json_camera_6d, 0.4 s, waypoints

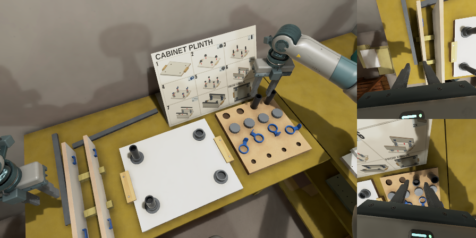R 338 -108 892, 1 54 84, 100 -4 1, 52. L -385 226 630, 1 54 84, 93 -32 19, 44. Base. Camera 817, -1 -54 -84
{"right": {"position": [0.338, -0.108, 0.892], "rotation": [-0.037, -0.841, 0.540, 0.999, -0.038, 0.009], "gripper": 0.052}, "left": {"position": [-0.385, 0.226, 0.630], "rotation": [-0.375, -0.780, 0.501, 0.927, -0.321, 0.194], "gripper": 0.044}, "base": [0.000, 0.000, 0.000]}

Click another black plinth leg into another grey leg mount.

{"right": {"position": [0.338, -0.072, 0.949], "rotation": [-0.036, -0.841, 0.540, 0.999, -0.038, 0.009], "gripper": 0.052}, "left": {"position": [-0.385, 0.226, 0.630], "rotation": [-0.375, -0.779, 0.502, 0.927, -0.322, 0.193], "gripper": 0.044}, "base": [0.000, 0.000, 0.000]}
